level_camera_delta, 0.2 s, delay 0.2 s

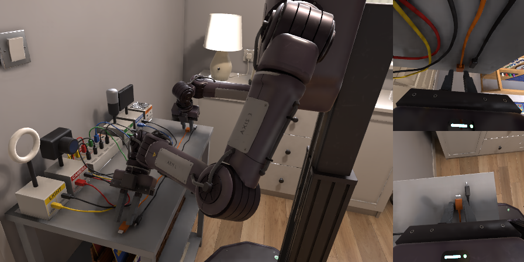R -14 542 1106, 11 91 41, 97 0 -25, 24. L -165 539 536, -18 71 -68, 97 0 -25, 24. Base. Camera 567, 2 45 89, 100 -5 0

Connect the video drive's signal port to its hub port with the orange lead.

R500513500 L501513501500500500500 B500500500
